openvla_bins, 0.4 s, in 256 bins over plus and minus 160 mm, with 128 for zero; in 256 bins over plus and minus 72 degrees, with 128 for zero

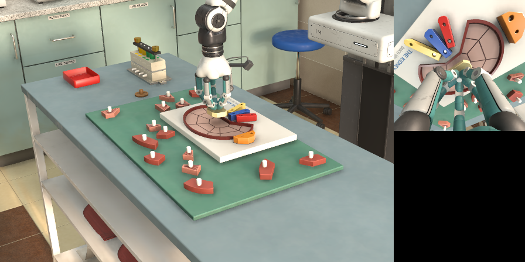R 54 -78 1724, 6 91 41, -90 23 -38, 8, tips 0 -12 146, 11 -4 145, 7 9 146, -7 10 146, -12 -4 145. Base. Camera 1586, -4 -91 -42

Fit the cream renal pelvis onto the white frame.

132 137 131 127 124 126 0 128 128 128 128 128 128 128 128 128 128 128 128 128 128 128 128 128 128
